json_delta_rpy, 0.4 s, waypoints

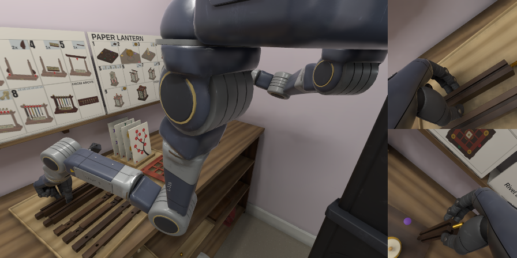R 692 -174 187, -3 0 -100, 92 40 -2, 18, tips 15 28 125, 24 60 126, 6 60 125, -10 43 56, -22 41 51. L 488 452 28, 0 0 -100, -89 -46 0, 24, tips 15 -27 125, 24 -65 126, 7 -67 125, -10 -41 66, -21 -39 60. Base. Camera -128 366 498, 76 -50 -41, -54 -84 3

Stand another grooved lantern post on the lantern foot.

{"right": {"position": {"x": 0.0, "y": -0.1, "z": -0.6}, "grip": 0.33, "thumb": {"thumb_x": 0.4, "thumb_y": -8.6, "thumb_z": 0.0}, "index": {"index_x": 0.1, "index_y": 10.0, "index_z": 0.1}, "middle": {"middle_x": 0.0, "middle_y": 9.4, "middle_z": 0.0}, "ring": {"ring_x": -0.1, "ring_y": -0.9, "ring_z": 1.4}, "little": {"little_x": 0.2, "little_y": 0.0, "little_z": 1.5}}, "left": {"position": {"x": 0.1, "y": 0.0, "z": 0.0}, "grip": 0.06, "thumb": {"thumb_x": 0.0, "thumb_y": -5.6, "thumb_z": 0.0}, "index": {"index_x": 0.0, "index_y": -0.1, "index_z": -0.1}, "middle": {"middle_x": 0.0, "middle_y": 6.2, "middle_z": -0.2}, "ring": {"ring_x": 0.0, "ring_y": -0.1, "ring_z": 0.0}, "little": {"little_x": 0.3, "little_y": 0.0, "little_z": 0.1}}, "base": {"forward": 0.0, "left": -0.1, "turn_left": 0.0}}
